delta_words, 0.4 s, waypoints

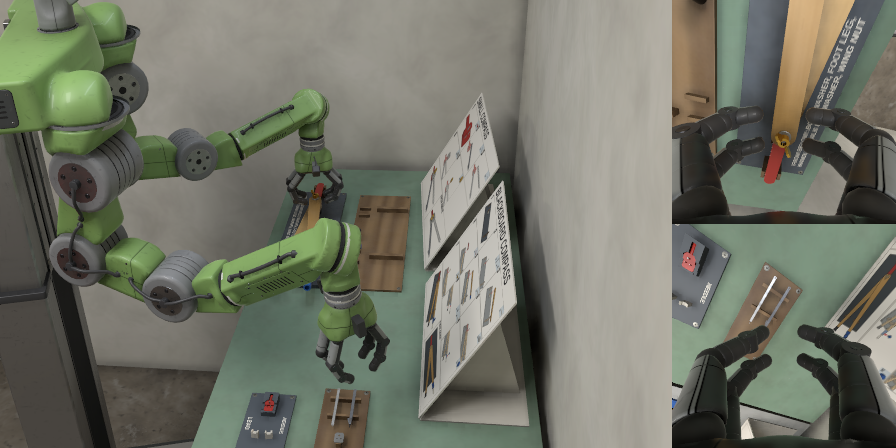R 0 912 1084, 11 99 9, 88 -14 46, 29, tips 18 -23 147, 18 22 147, -18 22 147, -18 -23 147. L -88 990 1805, 0 100 0, -100 0 -9, 40, tips 18 28 131, 18 -28 131, -18 -28 131, -18 28 131. Base. Camera 1035, -2 51 86, 100 4 0

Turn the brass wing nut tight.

R right 1 down 1 tipaway 0 close 1t500500499i500501500m500501500r500500500 L right 14 up 1 away 9 ccw 53 close 1t500501501i500500500m500500500r500499500 B500500500
